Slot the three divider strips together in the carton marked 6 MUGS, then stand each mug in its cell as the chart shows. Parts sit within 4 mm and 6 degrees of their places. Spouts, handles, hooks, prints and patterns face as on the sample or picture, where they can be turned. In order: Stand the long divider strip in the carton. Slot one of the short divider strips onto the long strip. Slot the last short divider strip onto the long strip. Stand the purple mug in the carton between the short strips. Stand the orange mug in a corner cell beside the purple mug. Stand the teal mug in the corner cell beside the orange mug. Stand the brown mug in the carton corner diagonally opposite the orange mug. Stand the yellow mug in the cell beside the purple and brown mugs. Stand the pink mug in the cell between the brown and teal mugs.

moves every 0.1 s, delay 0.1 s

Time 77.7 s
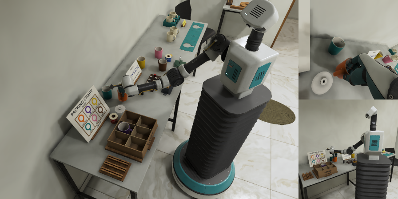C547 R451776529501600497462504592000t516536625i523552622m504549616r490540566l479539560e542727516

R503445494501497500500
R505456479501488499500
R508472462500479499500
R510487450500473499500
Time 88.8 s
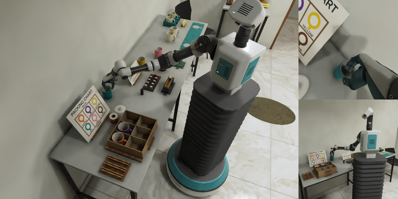C547 R425778545503600500400503509025t515527624i524567625m506567625r490540566l479539560e529725555

hold
R501499500
R501501500
R501503500499500499500
R501504500
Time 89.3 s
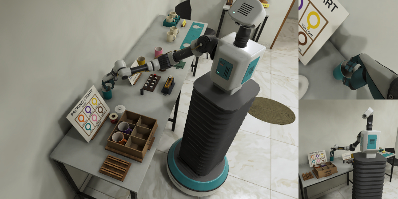C547 R425779545503600500400503509025t515527624i524567625m506567625r490540566l479539560e529725555

R501504500500500500500
R502504500
R502504500
R502504499
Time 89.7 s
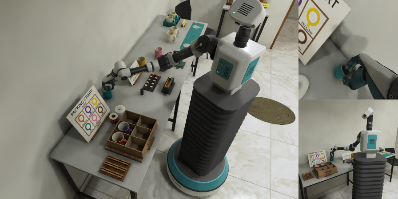C547 R425781546504600499401504509025t515527624i524567625m506567625r490540566l479539560e528726553

R502504499
R501504499
R501503500
R501503500
